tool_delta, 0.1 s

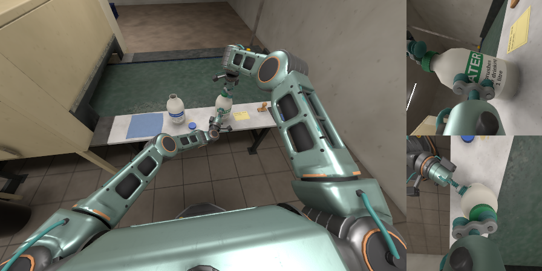R 137 515 625, -2 100 3, -50 -3 87, 0. L 112 624 591, 35 0 94, 2 100 -1, 0. Camera 716, 0 83 56, 100 0 0

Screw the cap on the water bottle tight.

R500500519504499520500 L500501501500500500500
